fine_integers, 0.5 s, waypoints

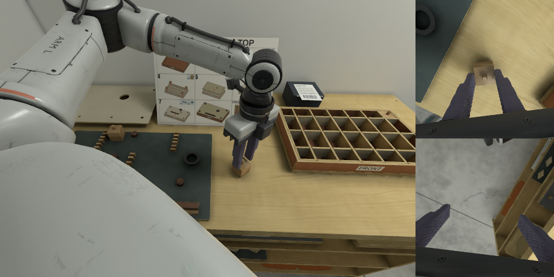R 335 -367 161, 0 0 -100, 53 85 0, 128. L 431 186 57, 0 0 -100, 98 -19 0, 38. Base. Head 41 46. Camera 130 53 466, 52 46 -72, 66 -75 0
33478,-36722,16122,8706,30156,36,12800,43087,18581,5698,-24194,-19981,-26,3756,0,0,0,7217,8029

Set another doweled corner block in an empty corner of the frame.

33482,-36728,16126,8708,30159,37,12800,43083,18539,5359,-24212,-19975,-45,0,-2,-2,-2,7211,8029
